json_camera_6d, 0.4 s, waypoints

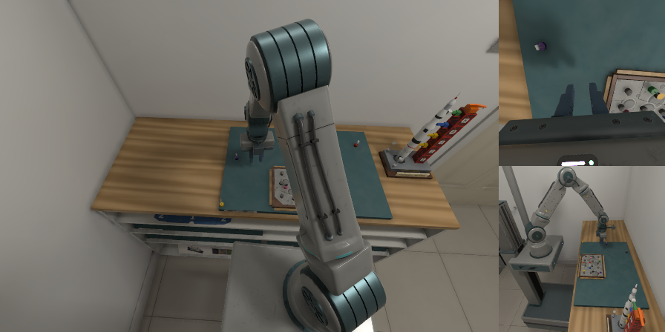R 25 -28 826, 0 58 81, 99 -9 7, 24. Base. Camera 756, 0 -57 -82
{"arm": {"position": [0.025, -0.028, 0.826], "rotation": [-0.112, -0.809, 0.577, 0.994, -0.090, 0.067], "gripper": 0.024}, "base": [0.000, 0.000, 0.000]}

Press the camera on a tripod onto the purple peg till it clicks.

{"arm": {"position": [-0.047, -0.068, 0.866], "rotation": [0.088, -0.813, 0.575, 0.996, 0.077, -0.044], "gripper": 0.024}, "base": [0.000, 0.000, 0.000]}
